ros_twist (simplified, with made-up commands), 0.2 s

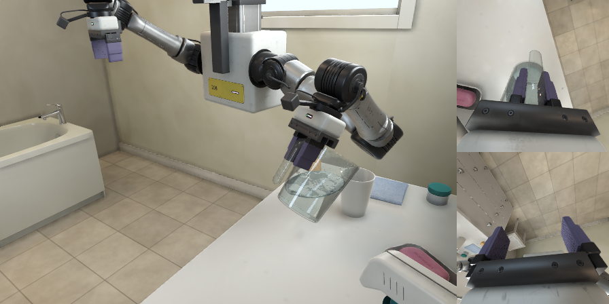R 517 -6 345, 0 0 -100, 0 -100 0, 94. L 397 593 174, 47 -15 -87, -30 -96 0, 22. Camera 893 967 461, -59 -70 -40, -76 65 -3

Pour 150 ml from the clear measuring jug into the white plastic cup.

right_twist: {linear: {x: 0.000, y: 0.000, z: 0.000}, angular: {x: 0.00, y: 0.00, z: 0.00}}
right_gripper: {position: 0.094}
left_twist: {linear: {x: 0.056, y: -0.017, z: -0.009}, angular: {x: 0.09, y: 0.27, z: 0.00}}
left_gripper: {position: 0.000}
